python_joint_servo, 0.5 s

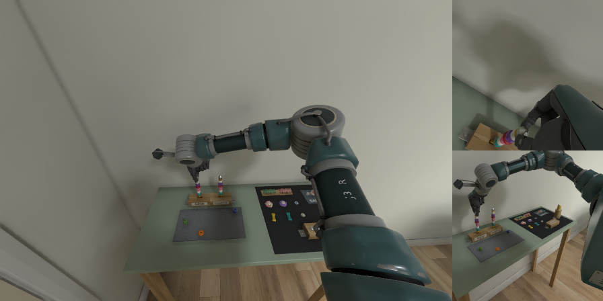R joints 111 32 -116 98 68 -74 94, 617 -103 153, 0 -1 -100, 92 -40 0, 2, tips 17 34 124, 16 57 125, 7 45 62, -10 43 56, -22 42 51. Torso joints 630. Base. Camera 138 -37 574, 79 -32 -53, -38 -93 0
arm.servo_j([1.946, 0.558, -2.020, 1.714, 1.185, -1.288, 1.643])
arm.gripper.move(0.002)
arm.move_thumb(0.017, 0.034, 0.124)
arm.move_index(0.016, 0.057, 0.125)
arm.move_middle(0.007, 0.045, 0.062)
arm.move_ring(-0.010, 0.043, 0.056)
arm.move_little(-0.022, 0.042, 0.051)
torso.move(0.630)
base.move(0.000, 0.000, 0.000)

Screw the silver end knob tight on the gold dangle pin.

arm.servo_j([1.947, 0.496, -2.028, 1.668, 1.227, -1.393, 1.793])
arm.gripper.move(0.000)
arm.move_thumb(0.023, 0.074, 0.102)
arm.move_index(0.024, 0.019, 0.101)
arm.move_middle(0.006, 0.045, 0.063)
arm.move_ring(-0.010, 0.042, 0.056)
arm.move_little(-0.021, 0.042, 0.051)
